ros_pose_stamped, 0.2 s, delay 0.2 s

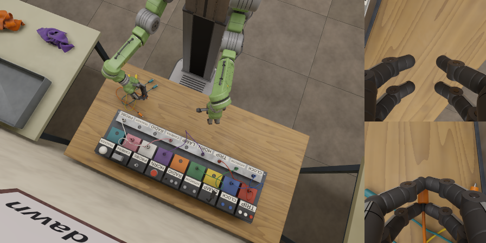R 486 -143 92, 0 54 -84, 100 0 0, 0, tips 18 -4 145, 18 5 146, -18 6 146, -18 -12 147. L 463 263 167, 1 0 -100, -88 -47 0, 24, tips 18 20 147, 18 -20 146, -18 -20 146, -18 20 147. Base. Camera 803 244 1237, -23 -10 -97, -40 92 0
right_pose: {position: {x: 0.4861, y: -0.1431, z: 0.0919}, orientation: {x: -0.678, y: -0.679, z: -0.200, w: 0.198}}
right_gripper: {position: 0.0000}
right_thumb: {thumb_x: 0.0184, thumb_y: -0.0040, thumb_z: 0.1453}
right_index: {index_x: 0.0184, index_y: 0.0052, index_z: 0.1457}
right_middle: {middle_x: -0.0184, middle_y: 0.0060, middle_z: 0.1462}
right_ring: {ring_x: -0.0184, ring_y: -0.0117, ring_z: 0.1470}
left_pose: {position: {x: 0.4631, y: 0.2631, z: 0.1667}, orientation: {x: -0.858, y: 0.514, z: -0.002, w: 0.001}}
left_gripper: {position: 0.0239}
left_thumb: {thumb_x: 0.0184, thumb_y: 0.0199, thumb_z: 0.1466}
left_index: {index_x: 0.0184, index_y: -0.0199, index_z: 0.1463}
left_middle: {middle_x: -0.0184, middle_y: -0.0204, middle_z: 0.1464}
left_ring: {ring_x: -0.0184, ring_y: 0.0202, ring_z: 0.1469}
base: {forward: 0.0000, left: 0.0000, turn_left: 0.000}

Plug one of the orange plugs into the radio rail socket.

right_pose: {position: {x: 0.5043, y: -0.1436, z: 0.1519}, orientation: {x: -0.728, y: -0.621, z: -0.221, w: 0.189}}
right_thumb: {thumb_x: 0.0184, thumb_y: 0.0204, thumb_z: 0.1292}
right_index: {index_x: 0.0184, index_y: -0.0308, index_z: 0.1195}
right_middle: {middle_x: -0.0184, middle_y: -0.0312, middle_z: 0.1192}
right_ring: {ring_x: -0.0184, ring_y: 0.0289, ring_z: 0.1202}
left_pose: {position: {x: 0.4630, y: 0.2634, z: 0.1666}, orientation: {x: -0.858, y: 0.514, z: -0.003, w: 0.001}}
left_thumb: {thumb_x: 0.0184, thumb_y: 0.0200, thumb_z: 0.1466}
left_index: {index_x: 0.0184, index_y: -0.0206, index_z: 0.1462}
left_middle: {middle_x: -0.0184, middle_y: -0.0204, middle_z: 0.1466}
left_ring: {ring_x: -0.0184, ring_y: 0.0203, ring_z: 0.1465}
